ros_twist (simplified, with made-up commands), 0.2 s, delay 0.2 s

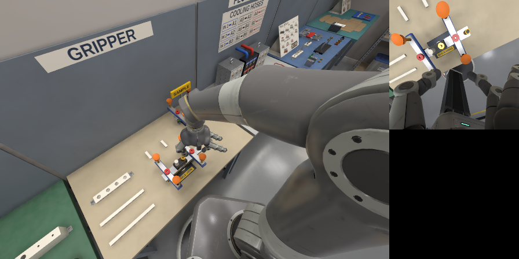R 339 221 1118, 0 0 -100, 39 -92 0, 60, tips 0 -43 176, 30 125 157, 0 41 178, -30 124 157. Base. Camera 13 169 1725, 59 10 -80, 17 -99 0

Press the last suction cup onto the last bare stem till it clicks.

finished: true
